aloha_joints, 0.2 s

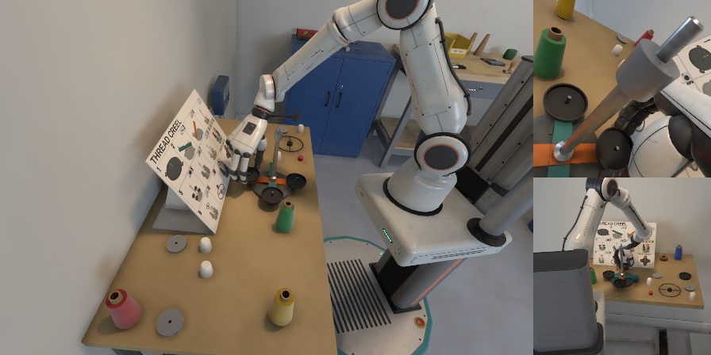R joints 42 30 108 34 60 -140, 523 -234 63, 1 -1 -100, 69 72 0, 69, tips 22 19 177, 34 108 178, 9 109 178, -14 60 80, -31 60 72. Torso joints 508. Base. Camera 634 458 666, -18 -72 -66, -98 18 8
[0.728, 0.522, 1.892, 0.586, 1.052, -2.440, 0.50, 0.022, 0.019, 0.177, 0.034, 0.108, 0.178, 0.009, 0.109, 0.178, -0.014, 0.060, 0.080, -0.031, 0.060, 0.072, 0.508, 0.000, 0.000, 0.000]

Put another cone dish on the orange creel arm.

[0.730, 0.531, 1.893, 0.594, 1.045, -2.450, 0.40, 0.022, 0.030, 0.176, 0.034, 0.103, 0.177, 0.009, 0.104, 0.177, -0.015, 0.060, 0.079, -0.030, 0.060, 0.072, 0.508, 0.000, 0.000, 0.000]
